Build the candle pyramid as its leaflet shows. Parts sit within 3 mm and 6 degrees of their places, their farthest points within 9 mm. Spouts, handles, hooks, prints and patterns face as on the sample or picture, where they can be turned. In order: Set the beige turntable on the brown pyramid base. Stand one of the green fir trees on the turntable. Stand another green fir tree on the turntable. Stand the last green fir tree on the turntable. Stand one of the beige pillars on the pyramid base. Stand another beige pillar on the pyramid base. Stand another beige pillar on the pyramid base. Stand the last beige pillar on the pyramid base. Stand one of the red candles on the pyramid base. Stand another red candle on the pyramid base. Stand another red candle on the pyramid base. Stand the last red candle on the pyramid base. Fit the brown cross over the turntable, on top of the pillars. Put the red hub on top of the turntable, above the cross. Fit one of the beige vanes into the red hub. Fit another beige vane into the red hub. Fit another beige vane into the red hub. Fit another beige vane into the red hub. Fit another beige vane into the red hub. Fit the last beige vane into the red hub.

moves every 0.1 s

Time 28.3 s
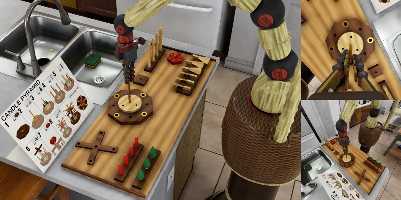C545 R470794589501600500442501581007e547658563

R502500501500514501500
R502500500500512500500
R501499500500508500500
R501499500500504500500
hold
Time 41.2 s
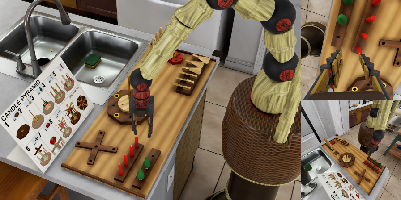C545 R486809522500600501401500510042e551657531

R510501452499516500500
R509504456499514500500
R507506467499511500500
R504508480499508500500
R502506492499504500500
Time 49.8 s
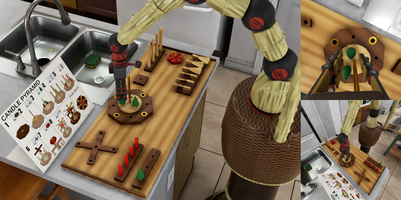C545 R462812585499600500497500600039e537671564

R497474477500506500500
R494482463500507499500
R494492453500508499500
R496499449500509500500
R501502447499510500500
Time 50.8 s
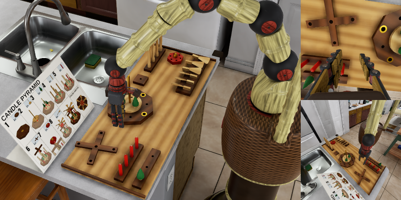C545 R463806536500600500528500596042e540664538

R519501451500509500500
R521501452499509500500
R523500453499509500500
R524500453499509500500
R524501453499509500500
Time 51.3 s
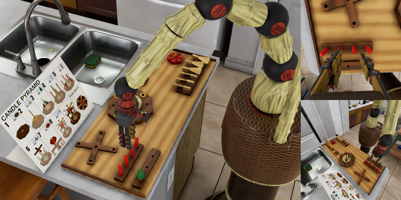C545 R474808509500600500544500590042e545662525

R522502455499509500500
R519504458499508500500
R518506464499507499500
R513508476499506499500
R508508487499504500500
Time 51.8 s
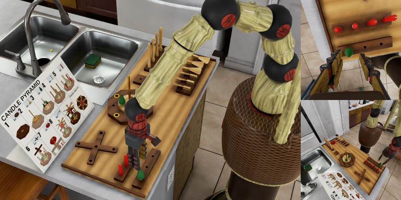C545 R482810489500600500556500583042e548663514

R504504496
R502500500
hold
hold
R502504500
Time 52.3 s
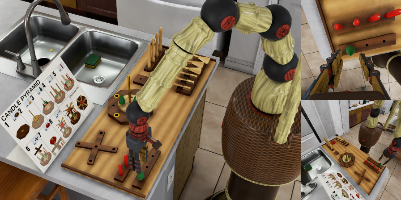C545 R483813487500600499558501582042e548664513

R502511499
R502519499
R501523500500500500500
R501525501
R502524501
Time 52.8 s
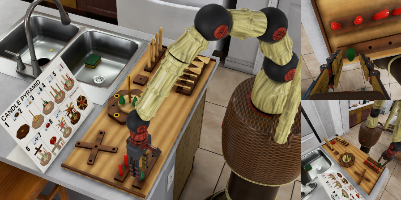C545 R483824486501600500558500582042e542671511

R502518501
R502511501
R501505501
hold
hold
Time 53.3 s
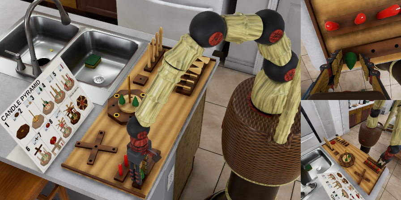C545 R483830486500600499558500582042e540675510

R502497500500500500481
hold
hold
hold
hold
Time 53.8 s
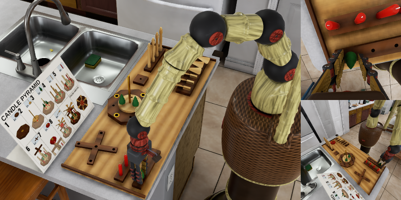C545 R484830486500600499558500582035e540675509

hold
hold
R501498501
R501497501500500500494
R501490501
R501481502
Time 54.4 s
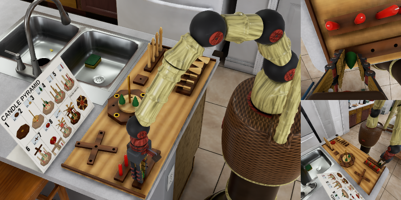C545 R484830486501600499558500582028e540674510

R501471507
R500465515500501500500
R498464528500504500500
R497466539500508500500
R496471546501511500500
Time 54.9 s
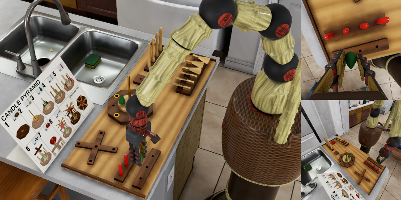C545 R483814495500600499561501579028e547662519

R495474548501512500500
R495476549501512499500
R495476549501512499500
R496477549501512500500
R496477550501512500500
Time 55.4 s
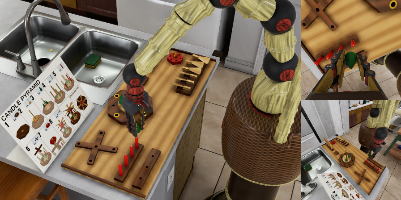C545 R480800524500600499578501562028e553654533

R496477550501513500500
R495477550501513500500
R495477549501512500500
R495477549501512500500
R495477550501512500500
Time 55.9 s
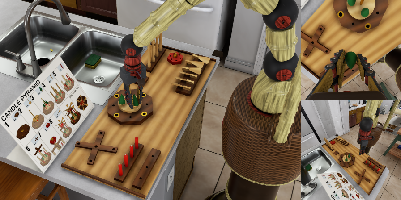C545 R477788551500600499590501543028e557650545

R495476550501512500500
R495477550501512500500
R495477550501512500500
R495477550500512500500
R495480549500512500500
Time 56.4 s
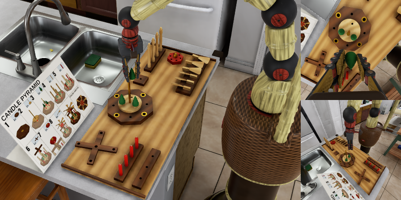C545 R475776578500600499598501521028e560648556

R496490548501511500500
R496504543501509500500
R498520532
R499531520501501500500
R501536509
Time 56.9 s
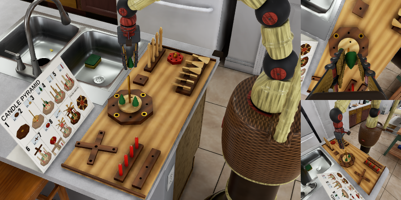C545 R473781598500600499600500508028e554653565

R501537502
R502536499
R502536499
R502536500
R502536500
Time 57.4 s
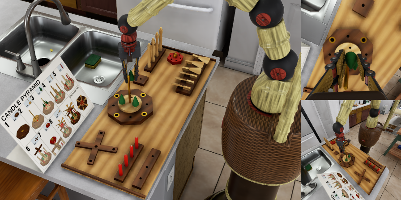C545 R473800598501600500600499509028e546663569

R501535500
R502534500
R502527500
R502518500
R501508500
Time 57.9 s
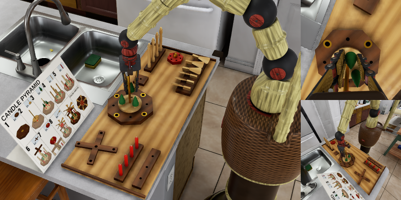C545 R472819598500600500600500509028e540672571

hold
hold
hold
hold
hold
R502499500
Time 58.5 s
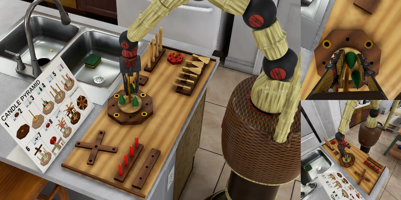C545 R473820598500600500600500509028e539673571

R502501499
R501502497
R501503496
R501503498
R502504499
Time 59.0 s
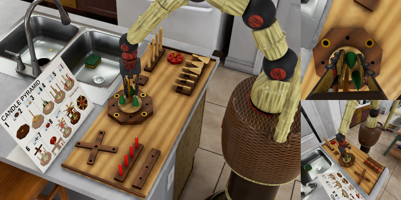C545 R472822597500600500600500509028e538674571

R501504500
R501504501
R501503501
R502504500
R502503500
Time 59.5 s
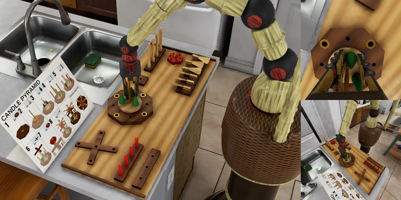C545 R472824597500600500600500509028e537676571

R501498500
R502498500
hold
hold
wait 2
R501498501500500500510
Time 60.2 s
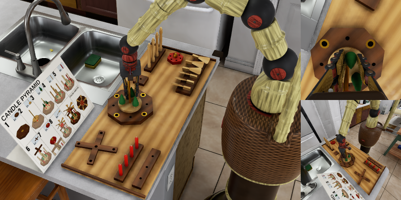C545 R473824597500600500600500509028e537676571

hold
hold
R502499500
hold
hold
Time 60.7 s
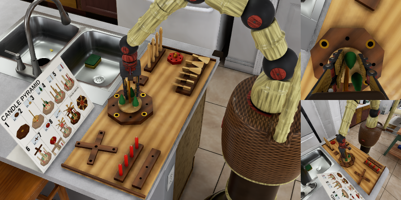C545 R473825597500600500600500509033e537676571

hold
R501492500
R501484500
R501476500
R502472501500500500496
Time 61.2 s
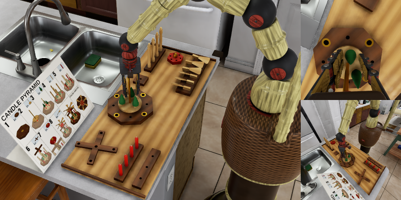C545 R473819597500600500600500509038e539672570

R502472503
R504475507500499500500
R507478518499497500500
R510479532499495500500
R513481542500493500500
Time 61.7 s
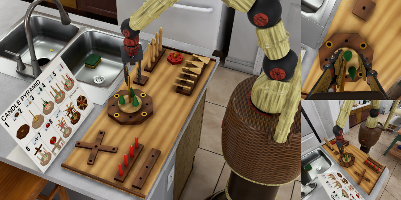C545 R475806604499600499599501513034e546665573

R515482547500493500500
R517483548500493499500
R516483548500492499500
R515484548501492500500
R516484548501493500500
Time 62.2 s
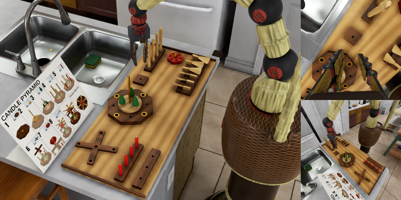C545 R483798630500600499596500527034e552663584

R516484547501493500500
R515483547500493500500
R515487544500493500500
R514491540501494500500
R510496530501495500500
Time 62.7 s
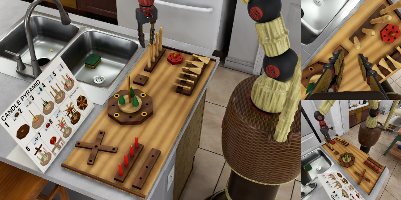C545 R491792653500600499592501538034e557665595

R507501518
R504502508501498500500
hold
hold
hold
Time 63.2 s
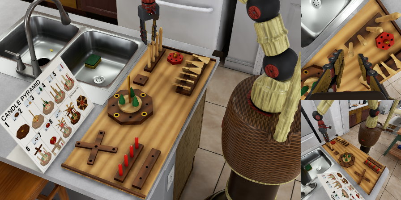C545 R494792661500600499591500542034e558667598

hold
hold
R500498497
hold
hold
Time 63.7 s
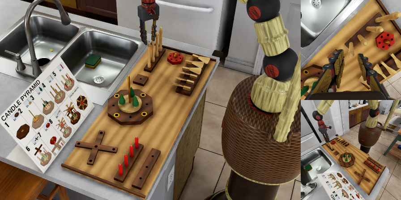C545 R493792660500600499591500542034e558667598

hold
hold
R502505498
R503514498
R503523498
R501526499
